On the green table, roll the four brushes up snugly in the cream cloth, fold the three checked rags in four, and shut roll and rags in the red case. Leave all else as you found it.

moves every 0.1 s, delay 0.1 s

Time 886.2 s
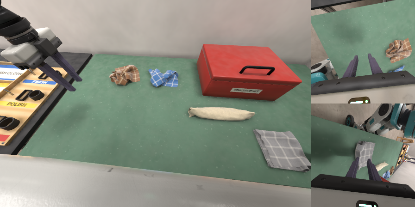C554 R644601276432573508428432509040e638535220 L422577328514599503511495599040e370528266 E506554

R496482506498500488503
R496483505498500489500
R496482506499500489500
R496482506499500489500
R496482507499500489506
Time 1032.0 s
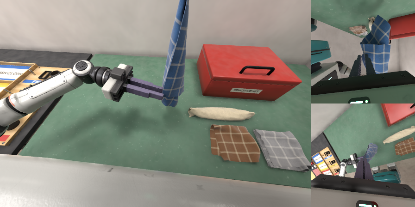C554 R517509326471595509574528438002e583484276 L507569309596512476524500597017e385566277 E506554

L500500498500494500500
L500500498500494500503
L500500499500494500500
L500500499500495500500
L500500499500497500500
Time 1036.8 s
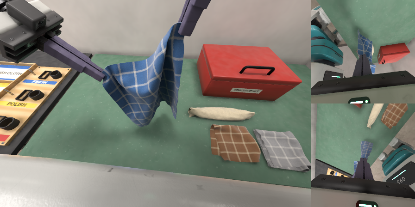C554 R513524309476597503522509403002e591482270 L465549307570571491512500599002e370537267 E506554

R498508492498506500500 L488493498501500510500
R499508493498506499500 L489494498501500509500
R499508493498506499500e501496496 L489494498501500509500
R498508493498505500500e502496495 L488493498501500510500
R498508493499505500500e502498496 L489493498501501510500
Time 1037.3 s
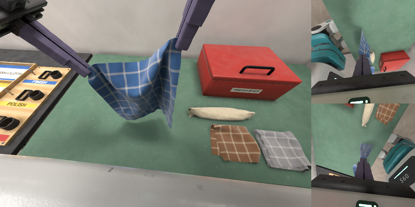C554 R512529304477597502511505401002e592482269 L458545306556582493511500599002e373534272 E506554

R498509493499506500500 L489493499501501510500
R498508493499506499500 L488493499501500510500
R499508493498506499500 L489493498502500510500
R499508492498506500500 L489493497502500510500e505485505
R498509493498506500500 L488492498501500510500e504483503
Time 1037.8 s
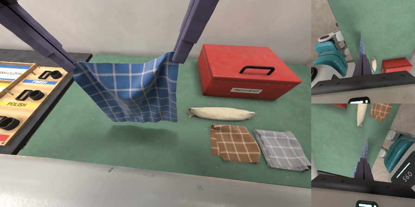C554 R512533301478598503500503400002e593481267 L452541305540592495512500599002e377529278 E506554

R498508493499505500500 L488492498501500510500e503483501
R498508493499505499500 L488493498501500510500e502478497
R499507493498505499500 L489493498501500509500e500475492
R499505495499504500500 L494495499501500505500e499484493
L498498500e499494496
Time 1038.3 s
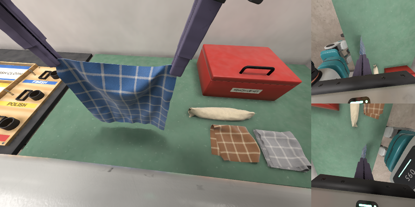C554 R511538297479598502490500400002e593480266 L445537304522598497512500599002e379518278 E506554

R500500501500500500500
hold
hold
hold
hold
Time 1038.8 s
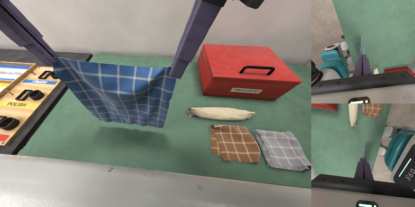C554 R511538296479598502489500401002e594480266 L445536304521598498512500599002e378516277 E506554

hold
hold
hold
hold
hold
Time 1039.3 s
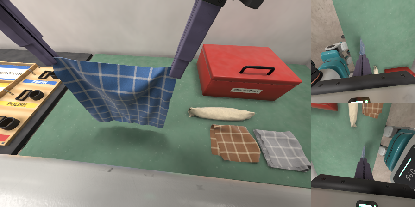C554 R511538296479598502489500401002e593480266 L445536304521598498512500599002e378516277 E506554

hold
hold
hold
hold
hold
hold
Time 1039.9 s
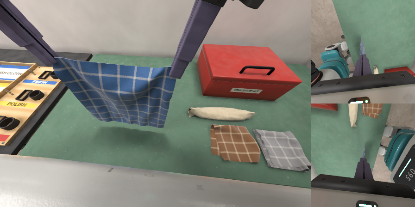C554 R511538296479598502489500401002e593480266 L445536304521598498512500599002e378516277 E506554

hold
R500503500 L499503500
R500505500500500499500 L498506500500500501500e497500496
R499507500 L497507500e497497494
R499507500 L497507500500500501500e497499495
R500507500500500499500 L497507501e498501497
R500506500 L498507501500500501500
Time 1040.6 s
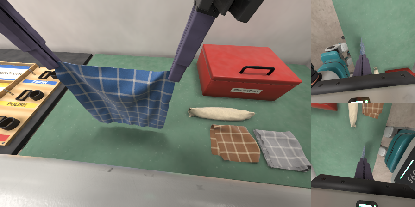C554 R510541296480598502489500401002e593480267 L444539304520598498512500599002e377516275 E506554

R499507500500500499500 L498506500
R499507500 L497506500500499501500
R499506500500501499500 L497507501500499501500
R500506501 L498507501500500501500
R501506506 L499506505
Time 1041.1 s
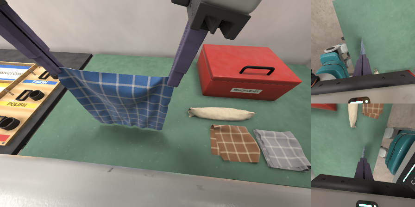C554 R510545296482598502489500401002e592481268 L442543304518598498511500599002e376517274 E506554

R502505510 L500505511
R502505513 L501505513
R501505513 L502505513
R501505513e496502504 L502505513
R502505513e496501503 L502505513
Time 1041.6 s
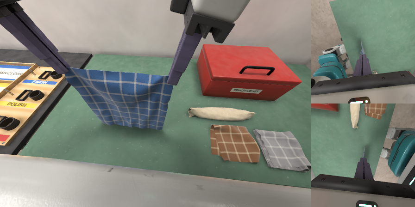C554 R511548302482598502488500401002e592483271 L443546309518598497511501599002e377518276 E506554

R502504513 L501505513
R501504513 L501505513
R501505513 L502505513
R501505513 L502505513
R502505513 L501504512
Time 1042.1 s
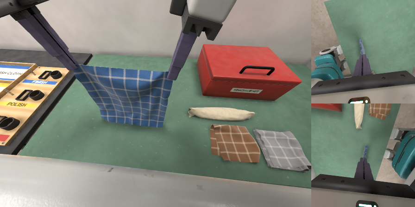C554 R511550309482598502489500401002e590484273 L443548316518598497511501599002e379519279 E506554

R502505512 L501505512
R502505512 L502505513
R501505513 L502505513
R501507514e495503505 L501507514e504498504
R501510513e495503505 L501510513
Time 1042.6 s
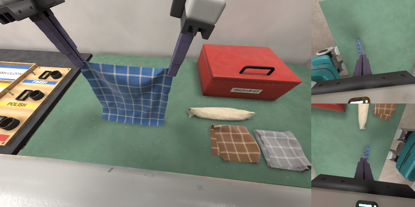C554 R512553316482598502489500401002e589487276 L444551323518598497511501599002e382520282 E506554

R502511513 L502511513
R502511514 L502511514
R501511514500500500500 L502511514
R501511513 L501511513
R502510514 L501511513
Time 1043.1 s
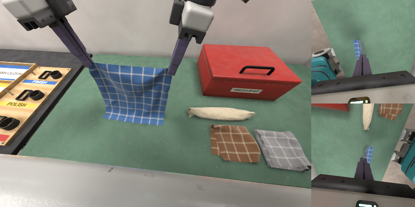C554 R513559323482598502489500401002e587491280 L445557331517598497511501599002e384521285 E506554

R502511514 L502511513
R502511513 L502511514
R501512513 L502511513
R501513512e495505505 L501513512
R501514511 L501514511
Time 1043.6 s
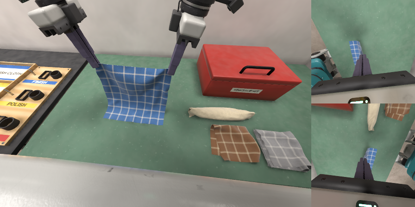C554 R514565331482598502489500401002e585495284 L446563338518598497511501599002e386523288 E506554

R501513510 L501514510
R502514510 L501514510
R501515510 L501515510
R501515510 L501515510
R501515510 L501514510
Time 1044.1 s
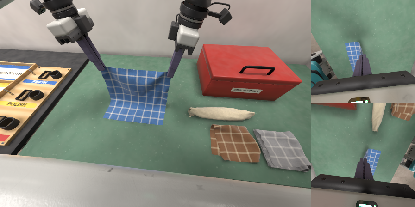C554 R515573336483598502489500401002e583499287 L447571344518598497511501599002e388526290 E506554

R501514510 L502514510
R501514510e495506505 L502515510
R501515510 L500515510
R501515510 L501515509
R501514509 L501513509
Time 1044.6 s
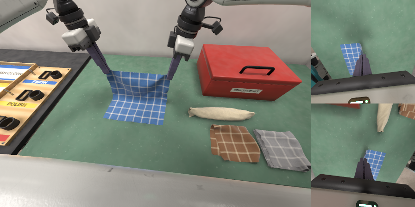C554 R515581342483598502489500401002e581504290 L447579349517598497511501599002e391529293 E506554

R501508506 L501508506
hold
hold
hold
hold
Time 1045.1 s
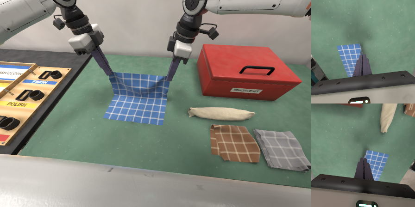C554 R515585344483598502489500401002e580507291 L448583352517598498511500599002e392530294 E506554

hold
hold
hold
hold
hold
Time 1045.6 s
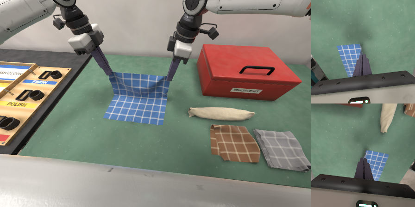C554 R515585344483598502489500401002e581507291 L448583352518598498511500599002e392530294 E506554

R499503494501500500500 L498503494501500500500e493498494
R498505487502500500500 L497506488502500500500
R497506485502500500500 L497507485502500500500
R497506485502500499500e504492496 L497507486502500500500
R497507486e503492496 L497507487502500500500
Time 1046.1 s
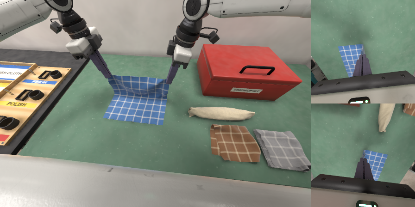C554 R515586340483598504489503401002e583505290 L447585348517598500511498599002e388530291 E506554

R497506486502500500500 L496507486502500500500
R497506486502500500500 L496507486502500500500
R497506486502500500500 L497507486502500499500
R497508486502500500500 L497509486502500499500
R497510486502500500500 L497510486502500500500
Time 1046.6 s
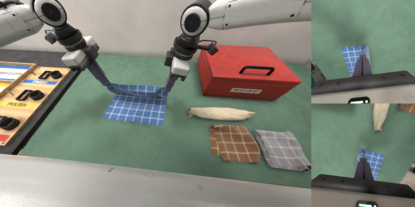C554 R513590332483598508489506401002e585503288 L445589340518598505511493599002e381532283 E506554

R497511486502500500500 L497510487502500500500
R497511486502500500500e498494498 L497511487502500500500
R497511486502500499500 L497512486502500500500
R497510487502500499500 L497511487502500499500
R497510487502500500500 L497511487502500499500
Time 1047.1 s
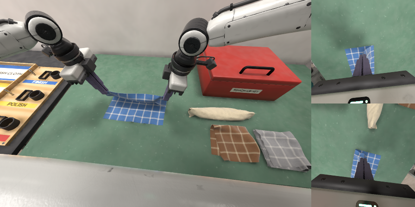C554 R511596325484598512489511401002e585500287 L443595333518598509511489599002e376534276 E506554

R497511486502500500500 L497511487502500500500
R497511488502500500500 L498511488502500500500
R497511490502500500500 L497511489502500500500
R498511491502500500500 L498511490
R498511491502500500500 L498511491502500500500
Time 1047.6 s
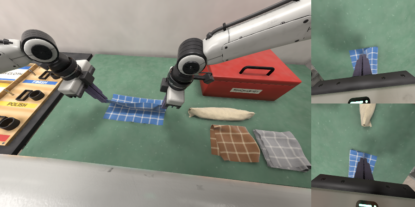C554 R510602318484597516489515402002e583499287 L442601326518597513511485598002e371536269 E506554

R498510490 L498511491
R498510490502500500500e491496500 L497511490502500499500
R498511491 L497512490502500499500
R498510491502500499500 L498511491502500500500
R498509493 L499509493502500500500
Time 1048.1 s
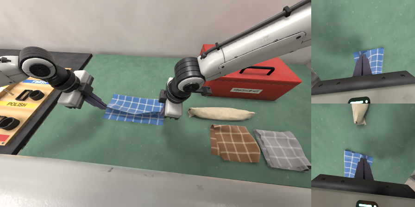C554 R509608313484597520489518402002e579498288 L440607321519597516511482598002e369537263 E506554

R499507495501500500500 L499508495
R499506496502500500500 L498507496501500500500
R499506496 L499506496502500500500
R499506496502500500500 L498506496
R500506497 L499506496501500500500
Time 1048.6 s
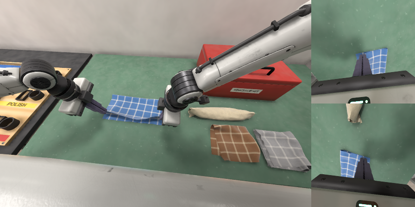C554 R508612310485596522489521403002e575499289 L440612318519596519511479597002e367538260 E506554

R500504498 L500504498501500500500
hold
hold
hold
R500499500500500500510 L499499499500500500510
R500499500500500500518 L499499499500500500518
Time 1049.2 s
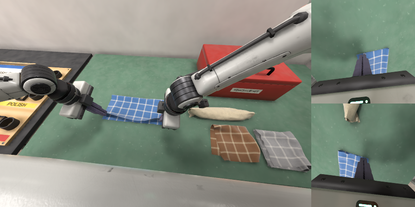C554 R508613309485596524489522403002e575499289 L439613317519596520511478597002e367538259 E506554

R500499500 L499499499
R500499500501500500528 L499499499500500499520
R501498500 L500498499
R501498500500500500510 L500498499500501500510
L500498499
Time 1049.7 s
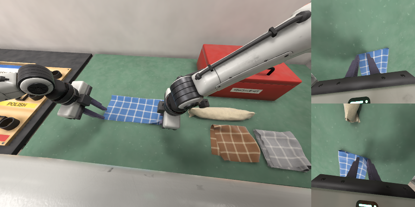C554 R508613309485596524489523403030e575499289 L439613316520596520511478597030e366538257 E506554

R500498500 L499498499
R501491498499501500500 L498492498499500500500
R502484497498501500503 L497485498498500500500
R503482498498501500500 L497482498498500500500
R503482498498502500500e508489491 L496482498498500500500
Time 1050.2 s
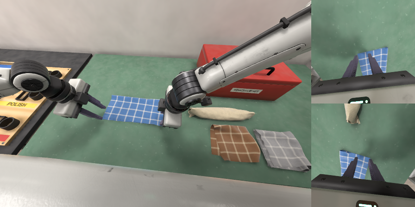C554 R509609308485596523488521403043e577497287 L438609315520596519512479597040e366537256 E506554

R503482497498502501500e508489491 L496482498498500500500
R502482498498502501506 L496482499497499500500
R501486502497507501500 L496482503497498500500
R500490506497512501504 L494483506497497500500
R498491508497514502500 L493484507497497500500
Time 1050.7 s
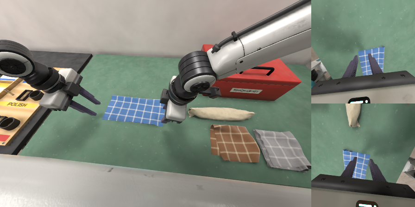C554 R510600308485597520482517403049e581492284 L436599315520597515510483598040e366535256 E506554

R498492507497514502505 L493484508497496500500
R499492507497514502500 L493483508497496500500
R499492507497514502504 L493483508498496500500
R498491508498514502500e495495497 L493483508498496500500
R498492508498514501504 L493483508497497500500
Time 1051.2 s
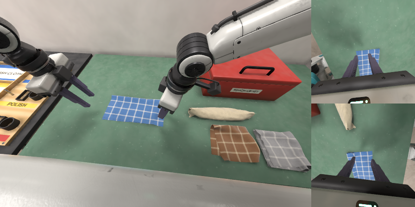C554 R509595311487597518456510411062e581492283 L432590319519598511503488599040e367534259 E506554

R499492508497514501500e496497499 L493483508497497500500e503494508
R499491508497514502504 L493484508497496500500
R499491507498515502500 L492483508498496500500
R499492506498514502500 L493485507498496500500
R499496504498508501500 L496491504
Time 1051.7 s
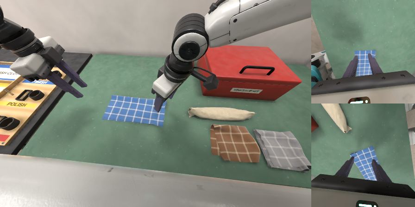C554 R508590316489598517433505426070e579489282 L428580323519598507496493600040e368531262 E506554

R499499502 L499497501
hold
L500500500
R499501500500501500503
R492504502499507500500
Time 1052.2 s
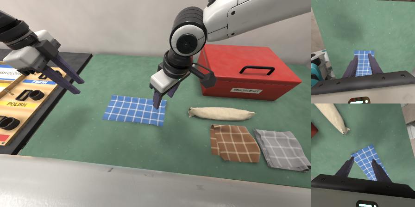C554 R508589317489598516428503431070e579489282 L427577324519598507494494600040e369531263 E506554

R483507504497513499504
R479509505496515499500
R479509505497516499500e469504507
R479509505497516499500e469504506
R479509505497516499504e471507506
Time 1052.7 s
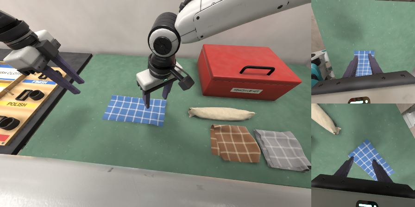C554 R500592319494599513414501449074e566491286 L427577324518598507494494600040e369531263 E506554

R479509505496516500500e473510506
R479509505496515500500
R479509505497515499500
R480510504497515499500e478517506
R483510503498513500500e486520508
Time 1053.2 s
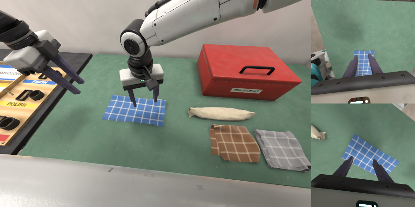C554 R488597321499600507403500477078e550497289 L427577324518598507494494600040e369531264 E506554

R487511503498511501503e492520508
R489511502499509501500e494519507
R489511502499509500500e492517505
R489511502499509500500e490516504
R489511502499509500500e492519505
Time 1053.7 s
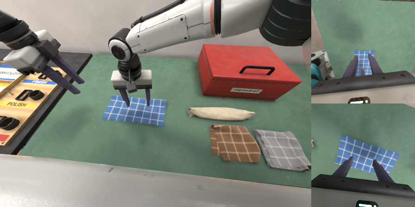C554 R480603323500600503400500498079e544508293 L427577324518598507494494600040e369531263 E506554

R489511502498509500500e494523505
R489511502498509500500e493521503
R493511501
R498511500
R500510501501500501500
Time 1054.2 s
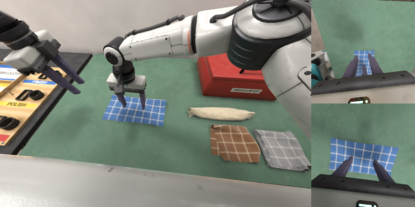C554 R475609323501600500401501513081e540518295 L427578324519598507494494600040e369531263 E506554

R500510501e503510503
R501510500e504511503
R501509500e502512503
R500505500e500508502
Re500501500
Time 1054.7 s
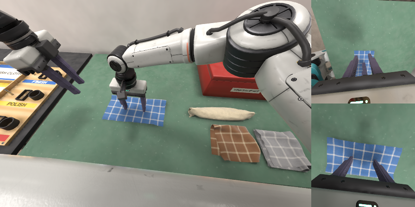C554 R475615324500600501401500513081e541523296 L427577324519598507494494600040e369531263 E506554

hold
hold
hold
R500501500
R500503500
R500503500
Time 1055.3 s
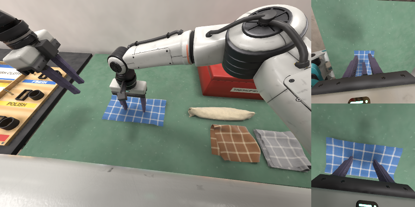C554 R475615324500600501401500513081e541523296 L427577324519598507494494600040e369531264 E506554

R500502500
R500502500
R500502500500500500495
R500502500
R500502500
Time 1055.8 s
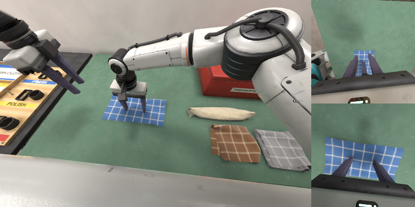C554 R475617324500600501401500513081e541524296 L427577324519598507494494600040e369531264 E506554

R499502500
R500502500500500500492
R500503500500500500490
R500503500500501500497
R500503500500500500505
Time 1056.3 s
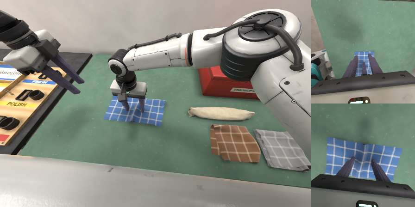C554 R475617324500600501401500514066e540525296 L427577325519598507494494600040e369531264 E506554

R500504500
hold
hold
hold
R501504500499500500494
hold
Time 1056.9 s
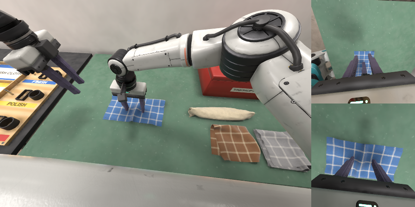C554 R475617324500600501401500513071e540525296 L427577325519598507494494600040e369531264 E506554

hold
hold
hold
hold
R500504499500500500497
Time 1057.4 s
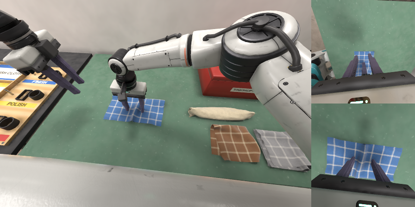C554 R475617324500600500401500513066e540525296 L427577325519598507494494600040e369531264 E506554

hold
R501504499500500500494
hold
R500504500500500500497
hold
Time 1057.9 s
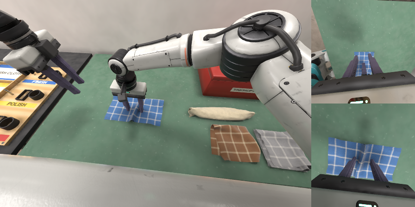C554 R475617324500600501401500513054e540525296 L427577325519598507494494600040e369531264 E506554

R500504500500500500494
hold
R501504499500500500496
hold
R501504499499500500496
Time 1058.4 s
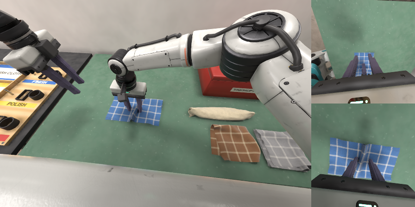C554 R475617324500600501401500513045e540525296 L427577325519598507494494600040e369531264 E506554

hold
R500505500500501500495
hold
R500504499500500500496
hold
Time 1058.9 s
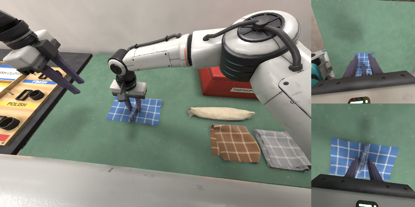C554 R475617324500600501401500514033e540525296 L427577325519598507494494600040e369531264 E506554

R501505499500500500495
hold
R501504500499500500495
hold
R500505500500500500496
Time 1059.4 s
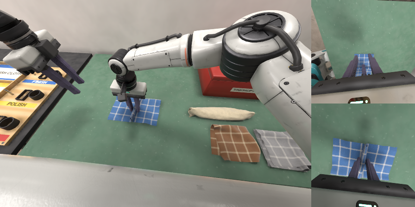C554 R475617324500600500401500514024e541525296 L427577325519598507494494600040e369531264 E506554

hold
R501504499500500500495
hold
R501504500500500500494
hold
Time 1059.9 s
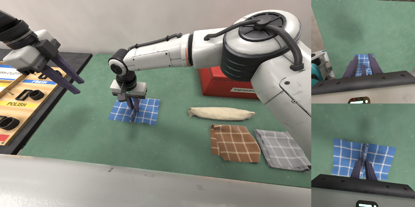C554 R475617324500600501401500514014e541525296 L427577325519598507494494600040e369531264 E506554

R501504499499500499493
R501504499499500499493
R500504499500499500500
hold
R500505500
